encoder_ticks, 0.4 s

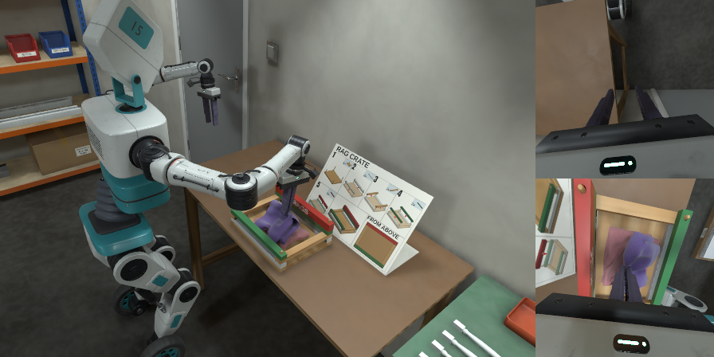R joints 98 70 -95 93 -85 98 -67, 429 -423 102, -12 0 -99, -99 -2 12, 4. L joints 91 48 -76 88 96 -99 -132, 506 250 162, 0 -14 -99, -10 99 -14, 50. Torso joints 304. Base. Camera -269 -1211 941, 51 66 -56, 81 -59 4
3159,2840,964,3109,1086,3162,1284,4,3083,2595,1183,3054,3143,917,541,50,304,0,0,2048

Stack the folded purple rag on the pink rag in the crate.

3116,2770,954,3008,1073,3119,1251,6,3083,2596,1184,3055,3144,916,542,50,304,0,0,2048
